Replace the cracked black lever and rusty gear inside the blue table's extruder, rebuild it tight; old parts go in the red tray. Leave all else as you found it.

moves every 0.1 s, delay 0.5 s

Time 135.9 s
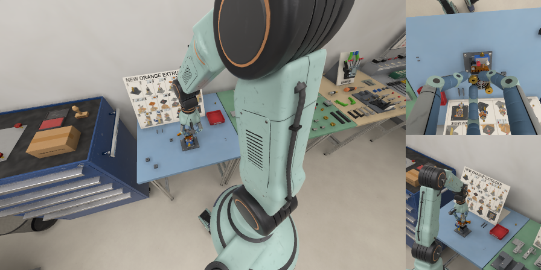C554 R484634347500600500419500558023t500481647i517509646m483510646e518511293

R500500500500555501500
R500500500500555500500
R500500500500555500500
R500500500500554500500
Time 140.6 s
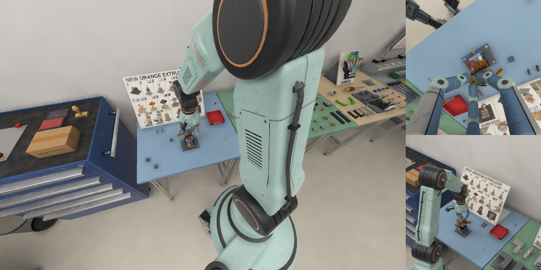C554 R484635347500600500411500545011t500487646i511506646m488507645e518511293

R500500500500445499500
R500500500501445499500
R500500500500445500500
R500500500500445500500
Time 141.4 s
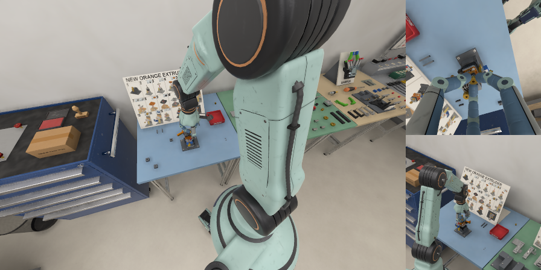C554 R484635347500600500455500411011t500487646i511506646m488507645e517511294

hold
hold
Rt500505498i495495497m505498498
Rt500502499i498498499m502499499
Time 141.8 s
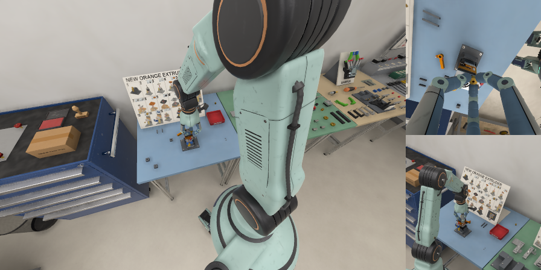C554 R484635347500600499531500405011t500487646i511506646m488507645e517511294

Rt500499500i501501500m499501500
Rt500497500i503502500m497502500
Rt500496500i503502500m497502500
hold
Rt500497500i502501500m499500500
Ri502501500m499500500
R500500500500503500500m499501501
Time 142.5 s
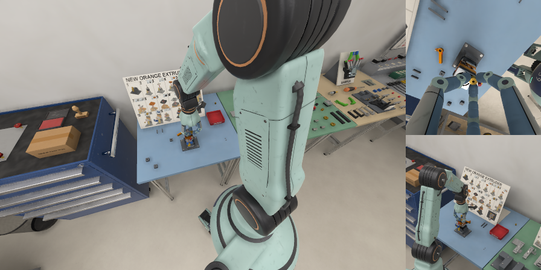C554 R484635347500600500532500405014t500486646i512507646m487508645e517511294

R500499500500523500500t500499500i502501501
R500499500500544500500m499501501
R500499500500552500500
R500499500500554500500
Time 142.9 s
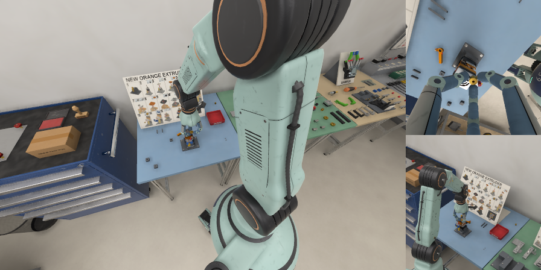C554 R484635347500600499532500405020t500482646i515509646m485509646e517511294

R500499500500554500500
R500499500500554500500
R500499500500555500500
R500499500500555501500
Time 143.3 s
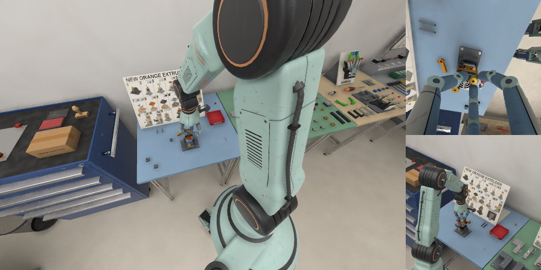C554 R484634347500600500479500402023t500481646i517510647m484510646e518511294

R500499500500554501500
R500500500500554500500
R499500500500554500500
R500500500500555501500
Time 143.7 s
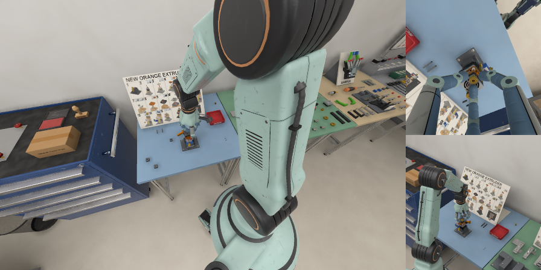C554 R484634347500600500409500458023t500481646i517510647m484510646e518511293

R500500500500554501500
R500500500500554500500
R500500500499554500500
R500500500500555501500
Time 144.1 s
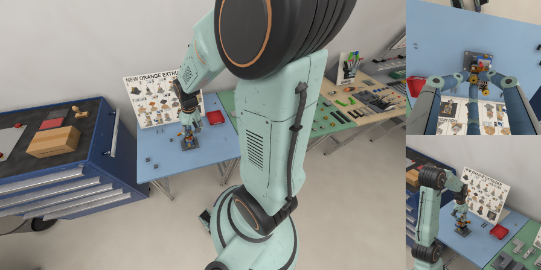C554 R484634347500600500404500529023t500481646i517510647m484510646e518511293

R500500500500554501500
R500500500500554500500
R500500500500555500500
R500500500500554501500
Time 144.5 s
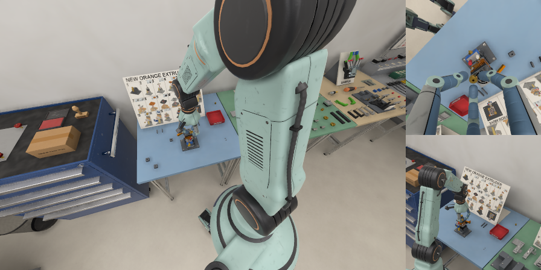C554 R484634347500600500466500594023t500481646i517510647m484510646e518511293

R500500500500554501500
R500500500500555500500
R500500500500554500500
R500500500500554500500
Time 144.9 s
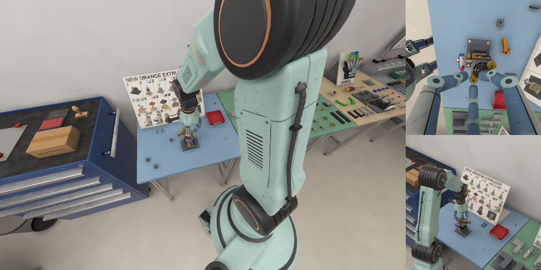C554 R484634347500600500546500589023t500481646i517510647m484510646e518511293

R500500500500555500500
R500500500500554501500
R500500500500554501500
R500500500500550500500
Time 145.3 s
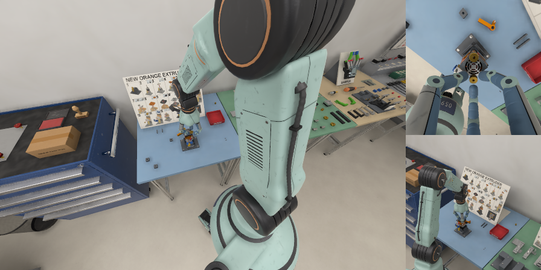C554 R484634347500600500593500537023t500481646i517510647m484510646e518511293

R500501500500531500500
R500502500500511500500
R500502500
hold
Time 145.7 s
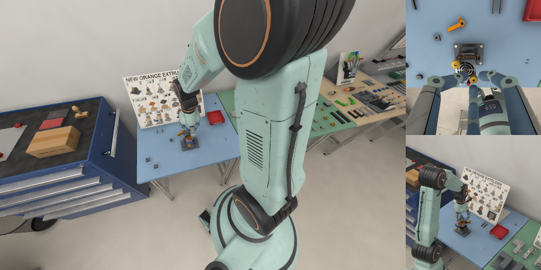C554 R484634347500600500590500456023t500481646i517510647m484510646e518511293

hold
hold
Rt500504500i496497500m504498500
hold
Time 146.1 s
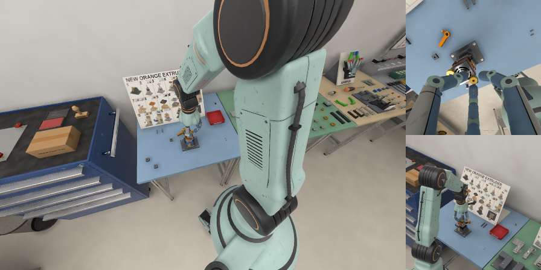C554 R484634347500600500574500433023t500481646i517510647m484510646e518511293

Rt500504500i495497500m504497500
Ri498499500m502499500
Rt500503499i495497498m504497498
Rt500506497i491495495m508495495
R500500500500488500500t500503498i494497497m505497497
R500500500500466500500t500503499m505497498
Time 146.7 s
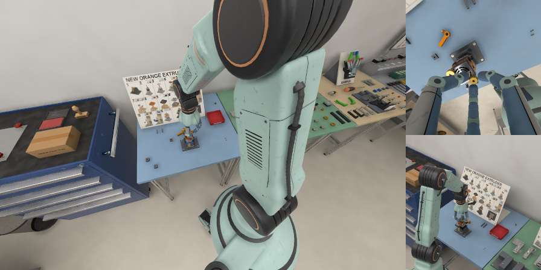C554 R484634347500600500574500433016t500484646i514508647m486508647e517511293

R500500500500451500500t500503499i494497497m506498498
R500500500500446499500t500504498i494495496m507498497
R500500500500446499500t500505498i493494496m508498496
R500500500500446500500t500506497i492494495m509498495
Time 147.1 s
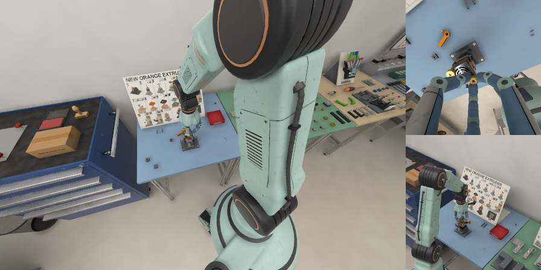C554 R484634347500600500579500439011t500486646i512507646m488506646e517511293

R500500500500445500500m509498496
R500499500500445500500i492494495
R500499500500446500500
R500500500500446500500t500505498m509498496
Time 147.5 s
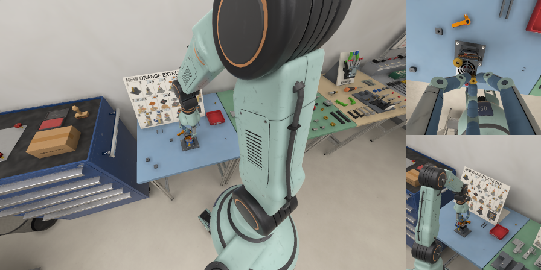C554 R484634347501600500598499522011t500487646i511507646m488505646e517511294

R500500500500445500500
R500500500500446500500
R500500500500446499500
R500500500500446499500i493493496m510499496
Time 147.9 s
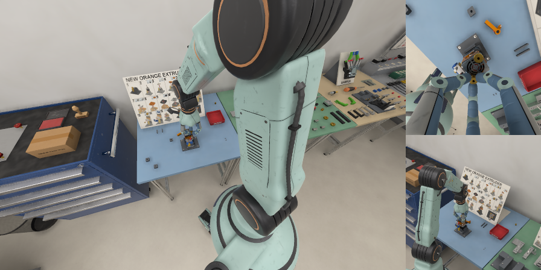C554 R484634347500600500559500581010t500487645i511507646m488506646e518511293

R500500500500445500500
R500500500500445500500
R500500500500445499500
R499500500500445499500i490495495m507496497
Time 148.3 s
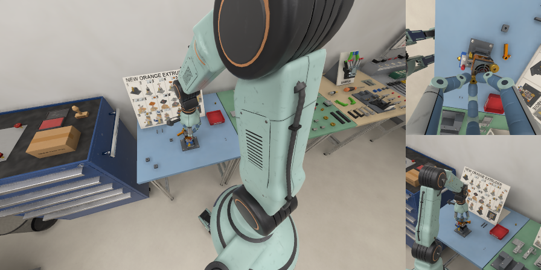C554 R484634347500600500480500598010t500487646i511507646m488506646e518511293

R499500500500446500500
R500500500500446500500i490497495
R500500500500446500500
R500500500500446499500i490497495m507495496
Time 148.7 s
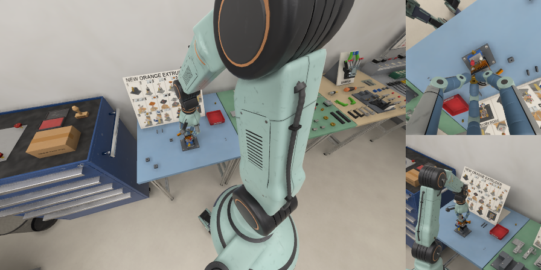C554 R484634347500600500414500551011t500487646i513505646m490508645e518511293

R500500500500446499500
R500500500500446500500
R500500500500446500500
R500500500501445500500
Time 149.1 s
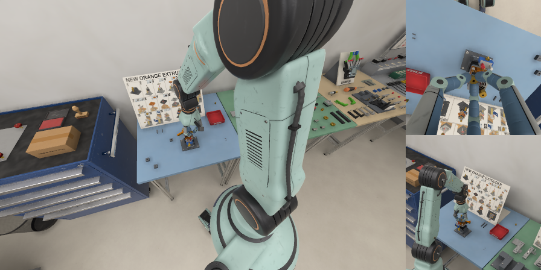C554 R484634347500600500404499472011t500487646i512505646m490507646e518511293

R500500500501445500500
R500500499500445500500
R500500500500458499500
R500500500500480500500
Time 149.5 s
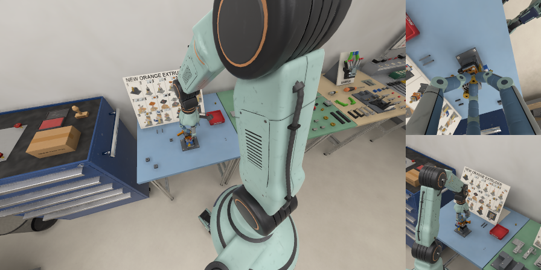C554 R484634347500600500464500407010t500487646i512506646m489506646e517511294

R500500500500495500500
Rt500504498i492497496m506497496
Rt500503498i494498497m505498497
hold
